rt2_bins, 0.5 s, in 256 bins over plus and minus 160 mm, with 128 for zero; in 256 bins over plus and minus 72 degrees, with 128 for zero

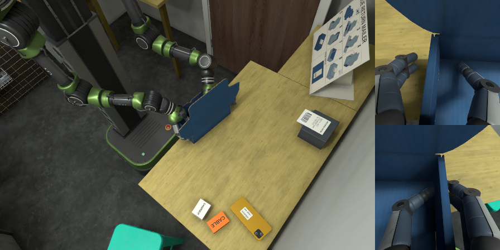R 587 -18 845, 73 -25 -63, -17 -97 19, 3, tips 0 -11 142, 12 11 147, -12 8 145. L 633 205 845, 75 -3 -66, -14 -98 -11, 74, tips 0 46 145, 12 -45 147, -12 -46 147. Base. Camera 1059 -353 1913, -42 30 -86, 76 64 -14

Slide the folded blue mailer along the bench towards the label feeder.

0 128 128 128 129 128 128 255 128 127 128 128 128 128 128 128 128 128 129 129 128 128 128 94 128 129 129 128 128 128 128 128 128 128 128 128
